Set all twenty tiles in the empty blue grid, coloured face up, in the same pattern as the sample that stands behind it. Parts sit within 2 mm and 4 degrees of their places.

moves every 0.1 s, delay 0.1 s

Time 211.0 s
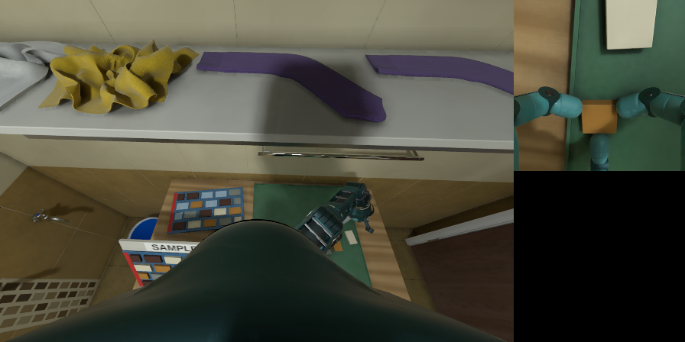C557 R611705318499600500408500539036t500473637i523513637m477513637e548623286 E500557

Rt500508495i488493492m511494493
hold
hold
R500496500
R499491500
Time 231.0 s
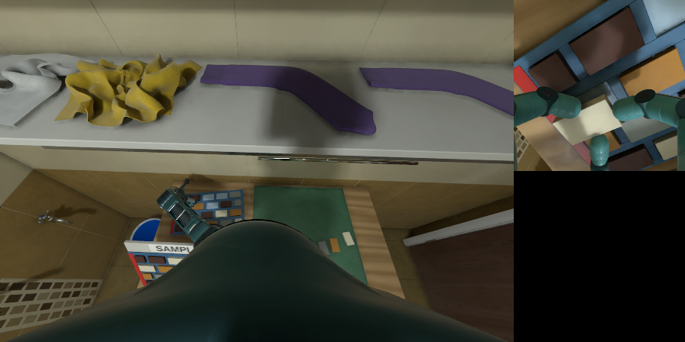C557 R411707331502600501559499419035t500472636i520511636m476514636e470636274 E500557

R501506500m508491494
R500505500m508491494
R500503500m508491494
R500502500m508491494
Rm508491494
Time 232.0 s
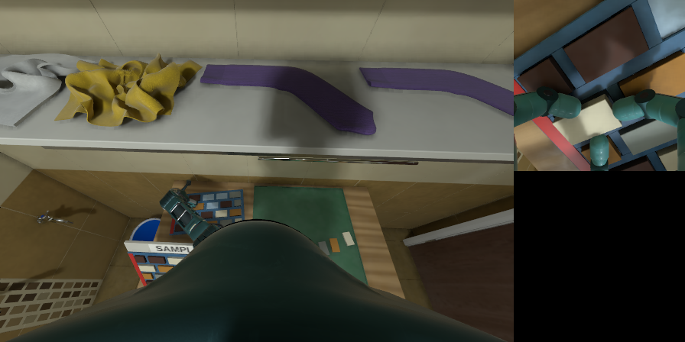C557 R411711331502600501559499419035t500472636i520511636m476514636e469636275 E500557

Rt500499500i501500500m499500500
Rt500498500i501501500m499501500
Rt500497500i502501500m498501500
Ri502501500
Rt500499500i505503500m499500500
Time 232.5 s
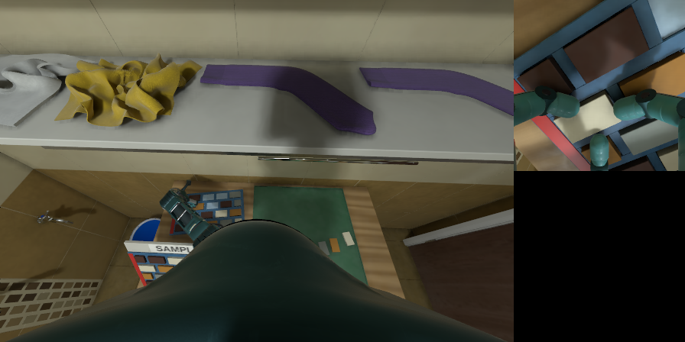C557 R411711331502600501559499419038t500470636i521512636m475514636e469636275 E500557

Rt500501500
R500499500
R500496500
R501491500t500498500i502501500m498501500
R503486501500502500500i502501500
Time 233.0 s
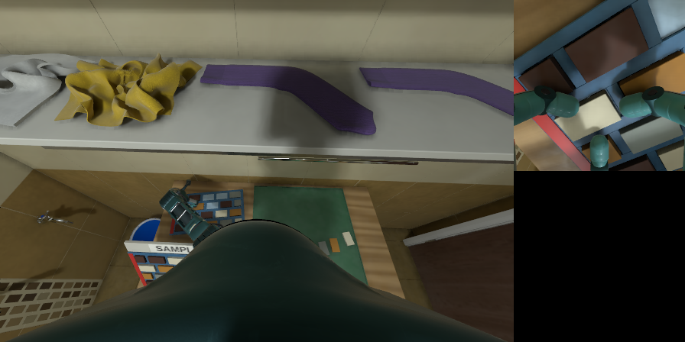C557 R411710331502600501559499419042t500470636i525515636m474515636e469636275 E500557

R506483503499505500500
R512485505498509500500
R517488508498512499500
R522493510497515499500
R524496512497517499500
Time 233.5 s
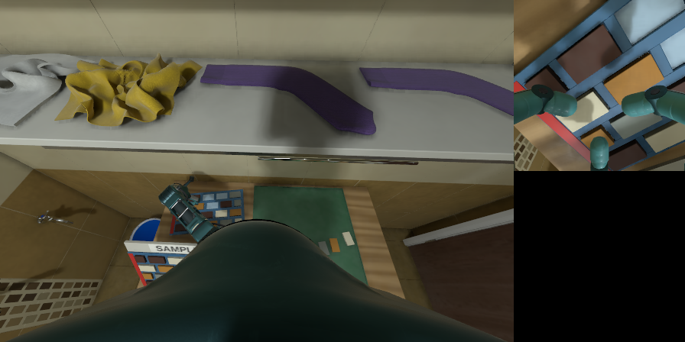C557 R416703333502600499549498413046t500468636i527516636m473516636e472637274 E500557

R527499512496519499500
R528499511496519499500
R529498510497518498500
R531498510497518497500
R534499509497518497500
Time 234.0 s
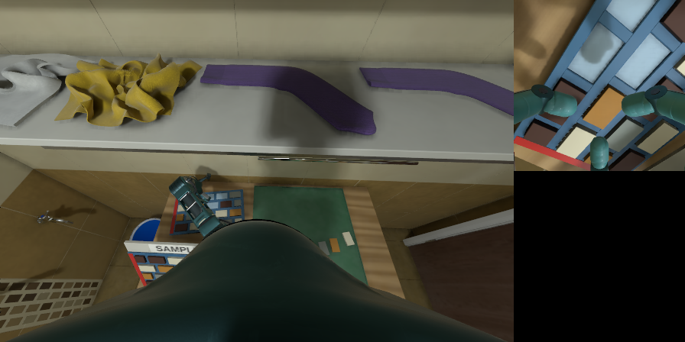C557 R430701339502600492517491402046t500468636i527516636m473516636e476638277 E500557

R537499508497518497500
R541499506496518497500
R544498504496518497500
R548498501497518497500
R552499498497518496500
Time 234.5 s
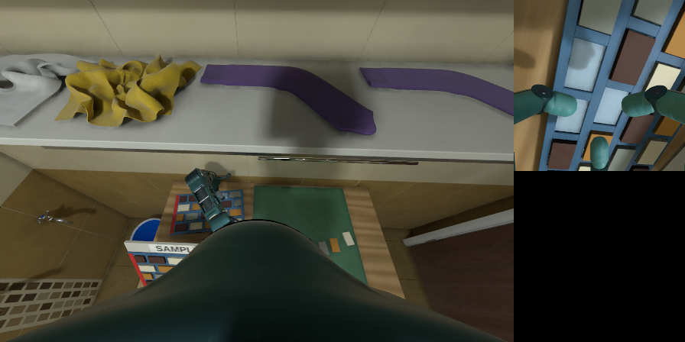C557 R450701342502599484483485403046t500468636i527516636m473516636e482639279 E500557

R554499494497516496500
R554499491498515496500
R553499488499515496500
R552499486499514496500
R552500483499514497500
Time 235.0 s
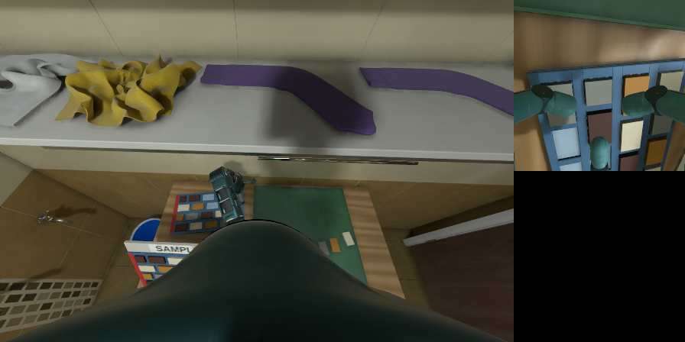C557 R478700339503598480454483413046t500468636i527516636m473516636e492643273 E500557

R552500482500514497500
R551500481500514496500
R551500480500515496500
R551501479501515496500
R551501479501515496500
